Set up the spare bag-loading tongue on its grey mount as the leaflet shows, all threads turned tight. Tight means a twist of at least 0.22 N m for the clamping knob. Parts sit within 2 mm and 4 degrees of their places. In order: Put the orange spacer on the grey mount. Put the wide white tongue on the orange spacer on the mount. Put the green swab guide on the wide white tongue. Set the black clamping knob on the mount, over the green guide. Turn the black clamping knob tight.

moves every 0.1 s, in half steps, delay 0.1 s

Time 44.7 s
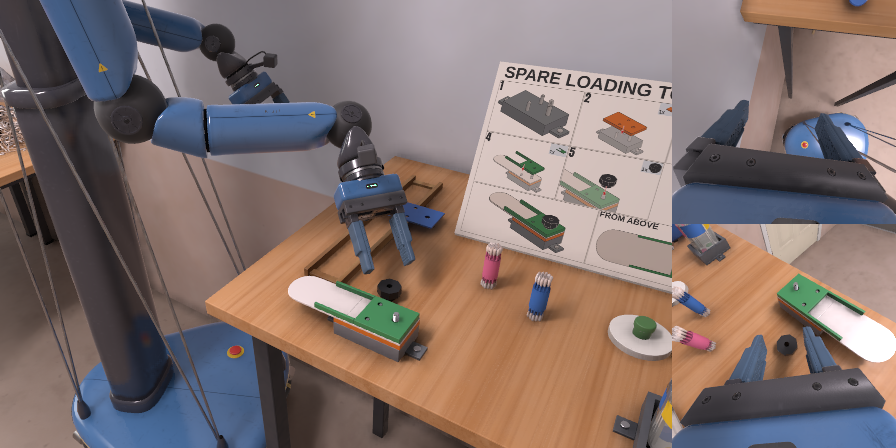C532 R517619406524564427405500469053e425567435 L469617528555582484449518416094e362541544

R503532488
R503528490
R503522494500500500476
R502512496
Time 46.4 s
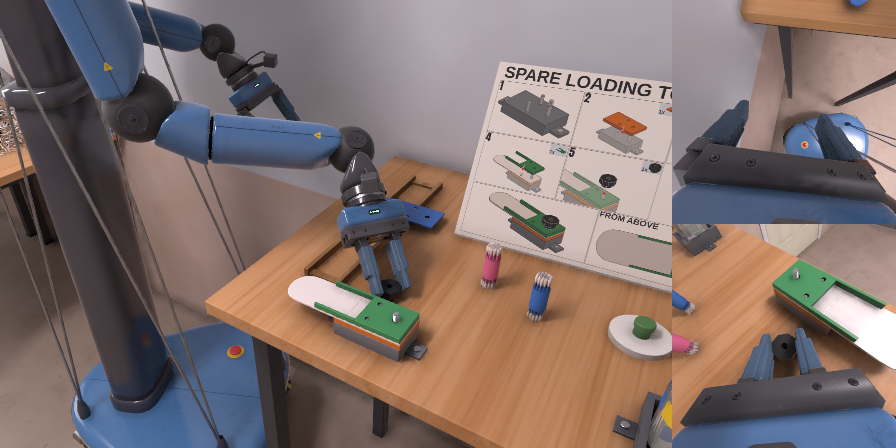C532 R518627403524564427405500469033e428566435 L469617528555582484449518416094e362541544

R495444472502480500500
R489446451502468500500
R486452443500464500500
R487464447498466498500
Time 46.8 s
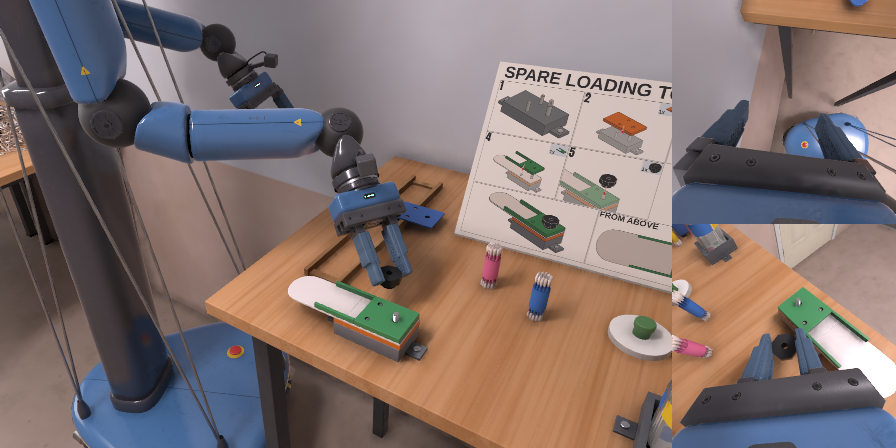C532 R517616397534565432410500456033e418568433 L469617529555582484449518416094e362541544

R490482459496474498500
R495498472498482500500
R499504486498490500500
hold
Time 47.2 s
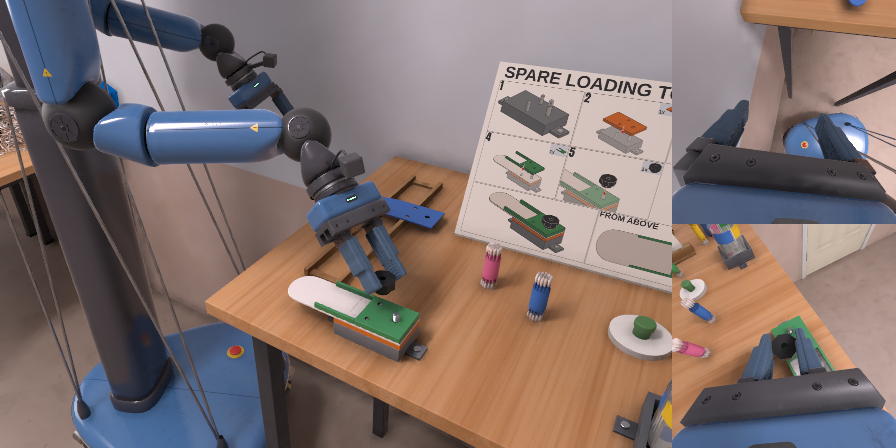C532 R514611388546564439420500440033e408568433 L468617528555582484449518416094e362541544

hold
hold
hold
hold
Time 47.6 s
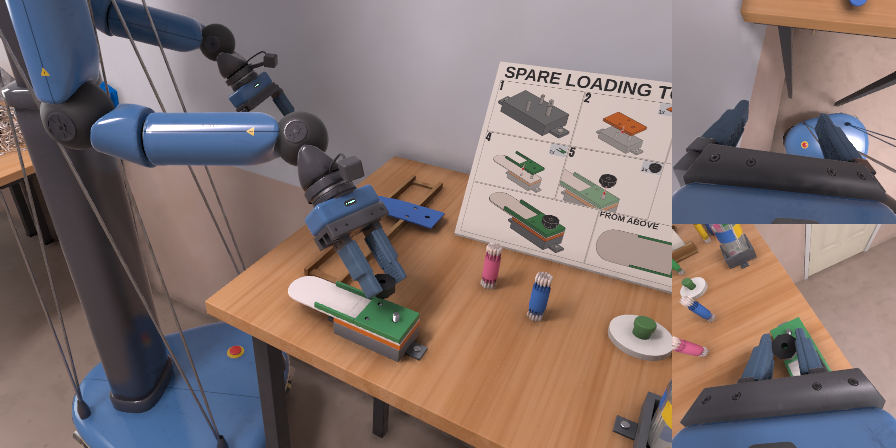C532 R514612387548564440422500437033e407568433 L469617528555582484449518416094e362541544

hold
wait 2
R507500487
R514500475
R515500472
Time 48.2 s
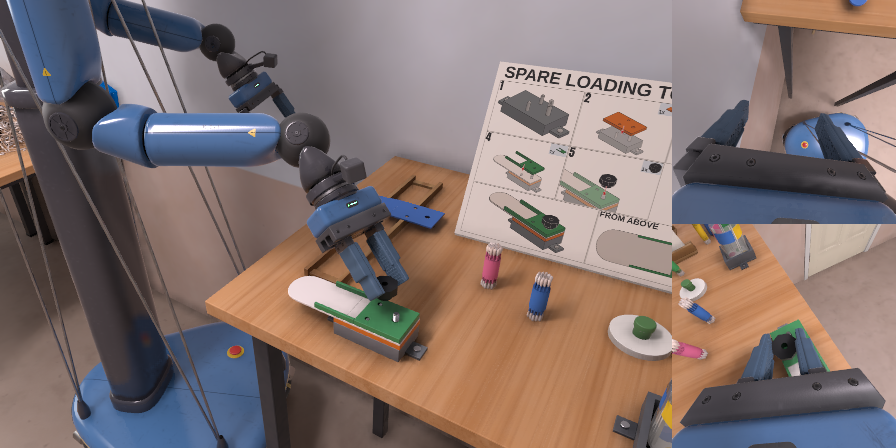C532 R515612385548564440422500437033e408568433 L469617528555582484449518416094e362541544

R514502477
R510500481
R507500487
R503500492
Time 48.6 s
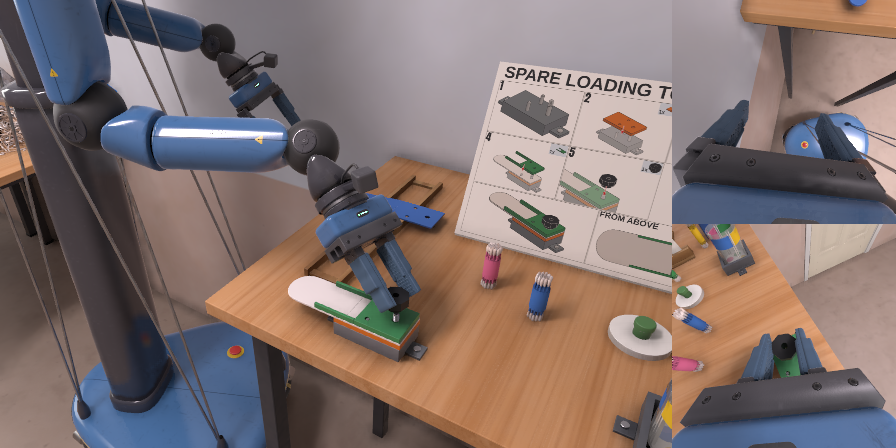C532 R518612381548564440422500437033e412568432 L469617528555582484449518416094e362541544

R502502496
R500504500
R500506500
R500508500
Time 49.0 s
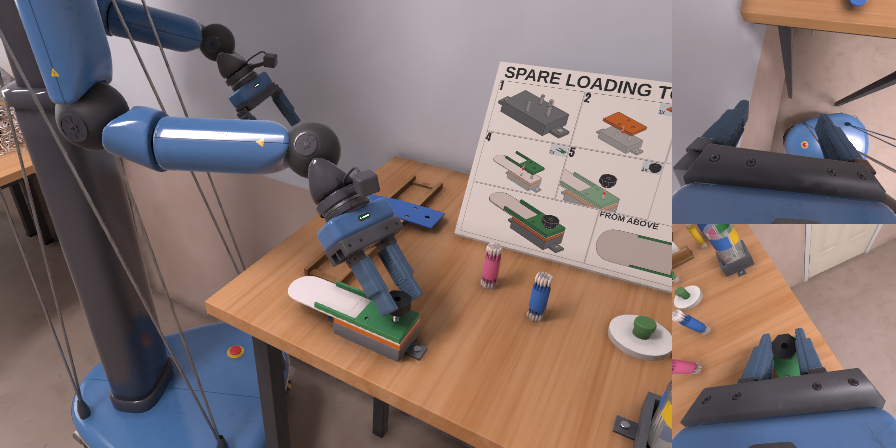C532 R518613379548564440422500437033e413568432 L469617528555582484449518416094e362541544

R500508500
R500506500
R500508500
R500506500
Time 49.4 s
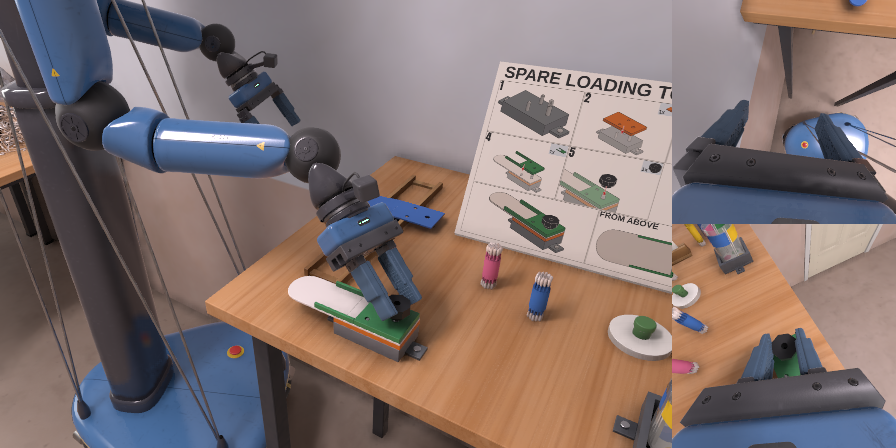C532 R518615379548564440422500437033e413568432 L469617528555582484449518416094e362541544

hold
R502500500
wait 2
R500500500502500500514
hold
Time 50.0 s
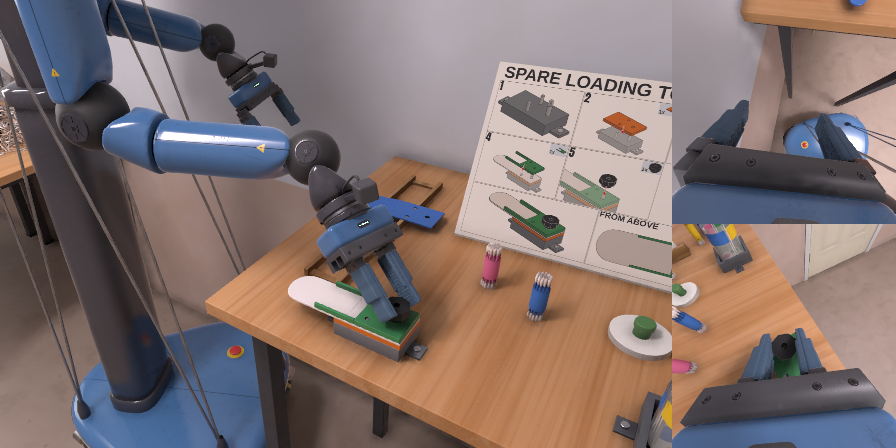C532 R518615380548564440422500437033e413568432 L468617528555582484449518416094e362541544

R500500500500500500500
hold
hold
hold
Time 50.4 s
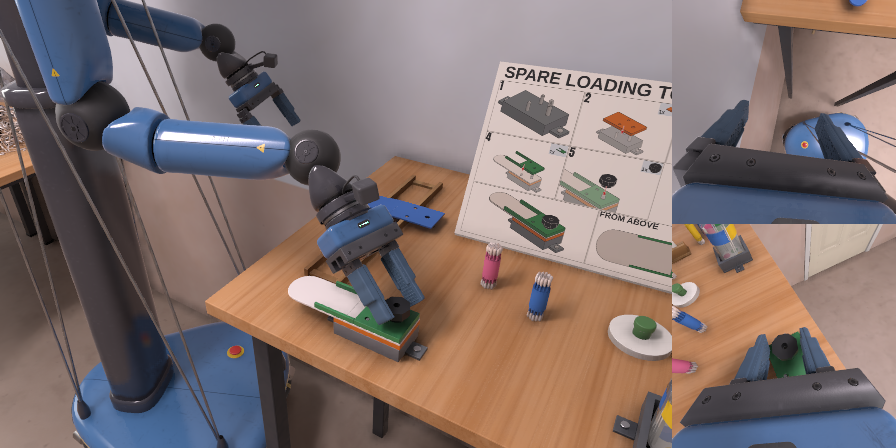C532 R518615380548564440422500437047e413568432 L469617528555582484449518416094e362541544

R500500500511500509500
R498502500526502524500
R496504502541502534500
R497504506550500541500
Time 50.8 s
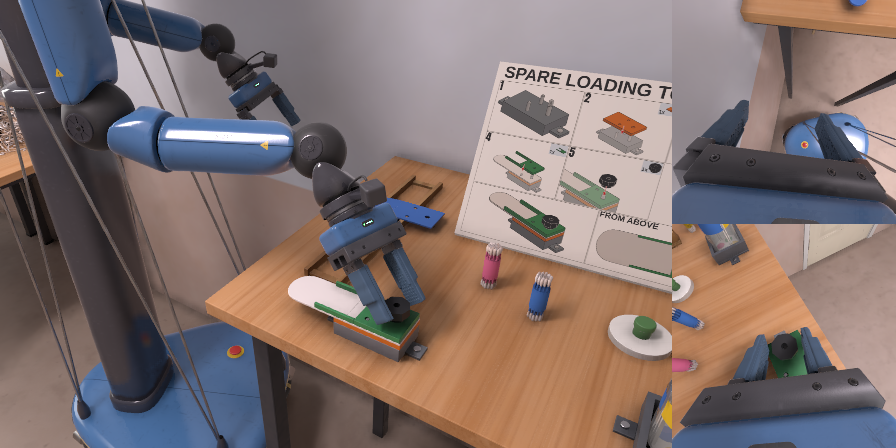C532 R518616380542573447422500438047e416568431 L468617528555582484449518416094e362541544

R497504506552498543500
R497506506550500539500
R496508504546502536500
R496508502539500530500
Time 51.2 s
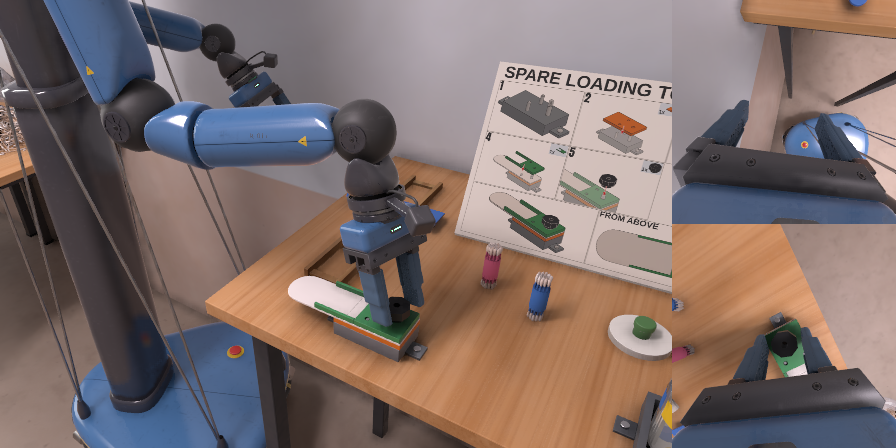C532 R517617381516597480422500438047e434565423 L469617528555582484449518416094e362541544

R496504502526500522500
hold
hold
hold
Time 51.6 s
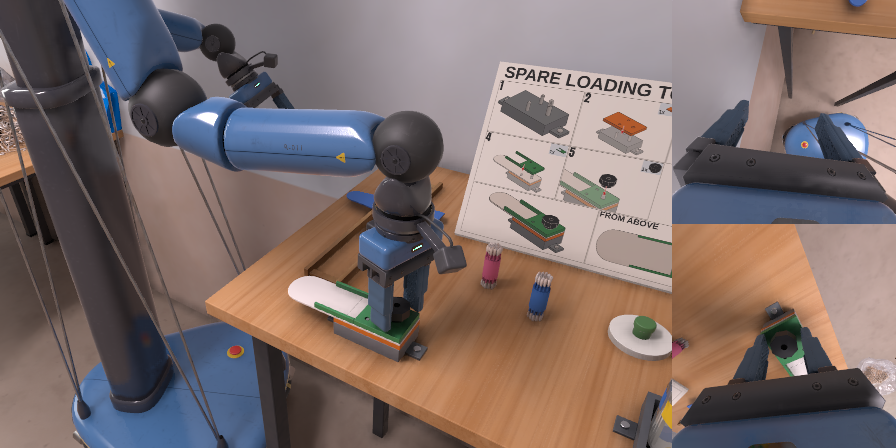C532 R517618381500600500422500438047e445560416 L469617528555582484449518416094e362541544

R500500500
hold
hold
hold
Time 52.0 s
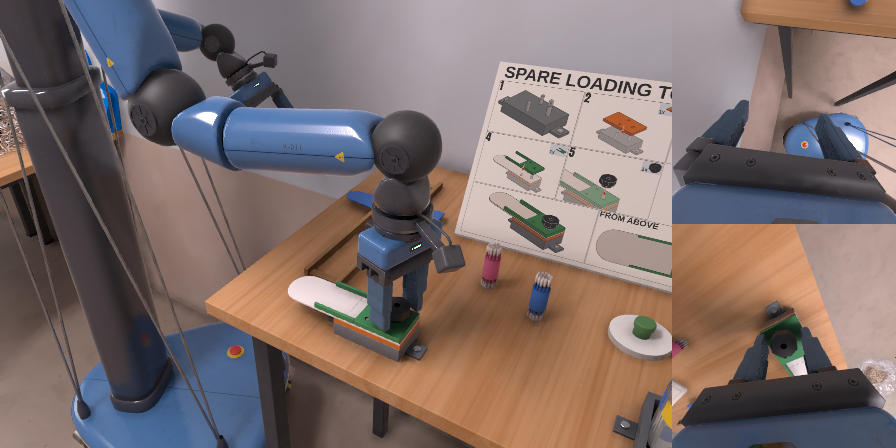C532 R517618381500600500422500438047e445560416 L468617529555582484449518416094e362541544

R500500500500500500481
hold
hold
hold
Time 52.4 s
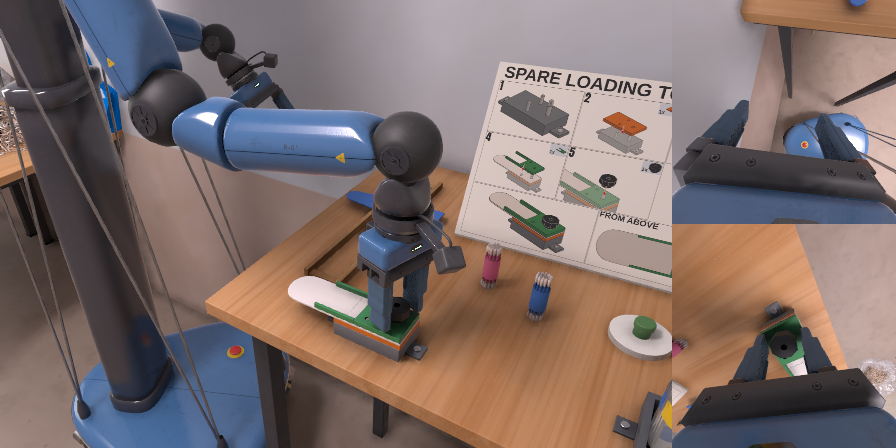C532 R517618381500600500422500438047e445560416 L469617528555582484449518416094e362541544

hold
hold
R500500500500526500500
R500500500500572500493
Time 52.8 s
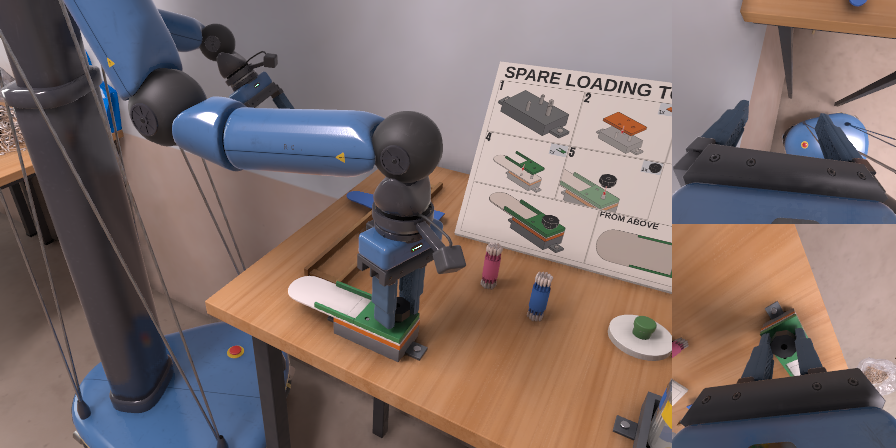C532 R517618381500600500422500438033e445560416 L469617528555582484449518416094e362541544

R500500500500602500500
R500500500500610500504
R500500500500612500500
R500500500500612500500
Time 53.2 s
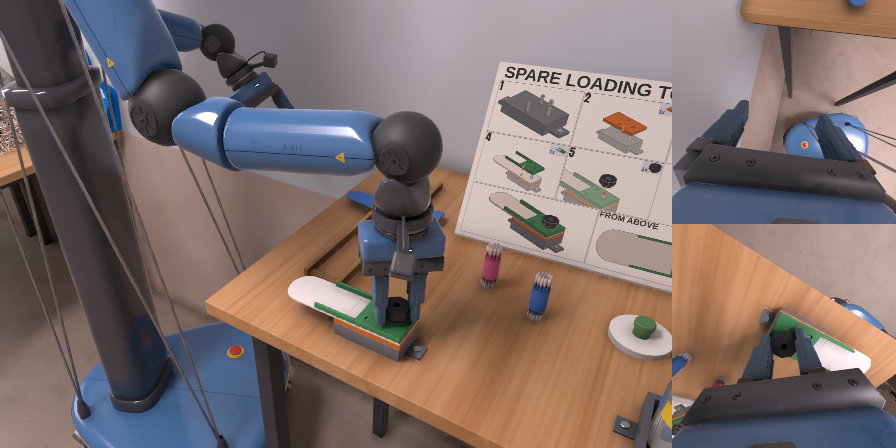C532 R517618381500600500400500501033e445560416 L469617528555582484449518416094e362541544

R500500500500612500500
R500500500500612500500
R502500500500612500500
R502500500500612500500
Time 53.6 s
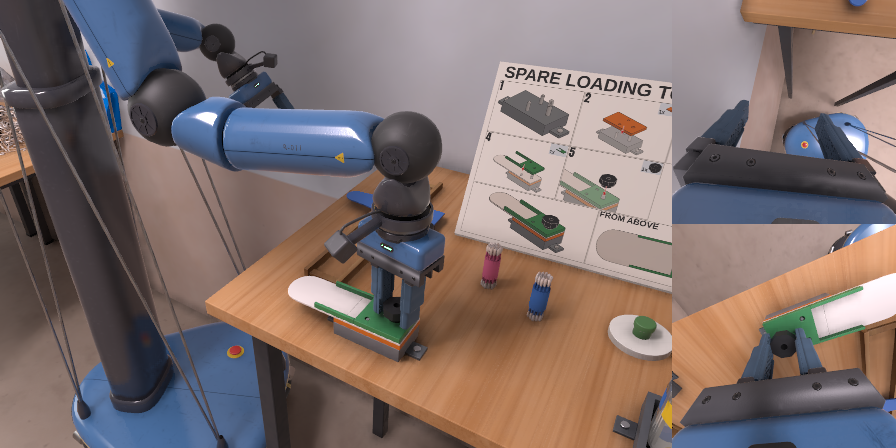C532 R517618381500600500436500577033e445560416 L469617528555582484449518416094e362541544

R502500500500612500500
R502500500500612500500
R502500498500612500500
R502500498500612500500
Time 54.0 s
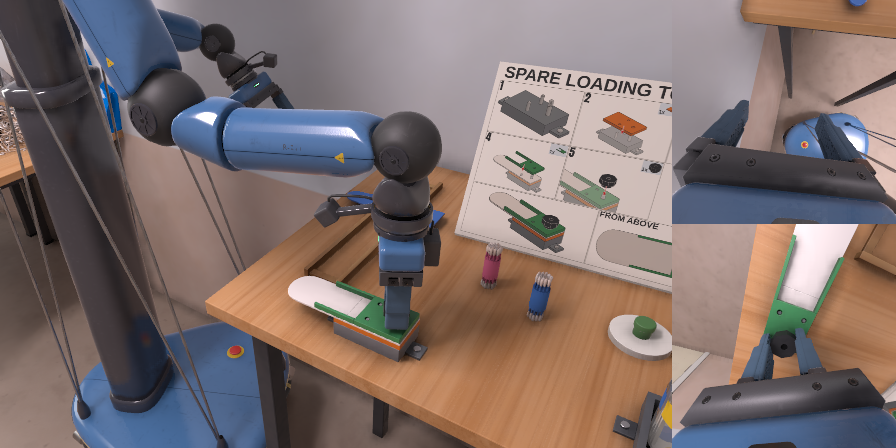C532 R517618382500600500517500599033e445560416 L468617528555582484449518416094e362541544

R502500498500612500500
R502500498500612500500
R502500498500612500500
R502500498500612500500
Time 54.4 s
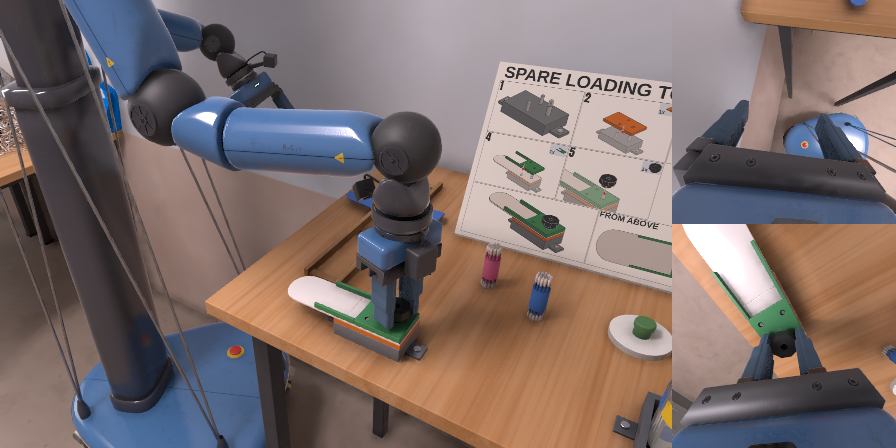C532 R517618382500600500586500552033e445560416 L468617529555582484449518416094e362541544

R502500498500612500500
R500500498500612500500
R500500498500614500500
R500500498500614500500
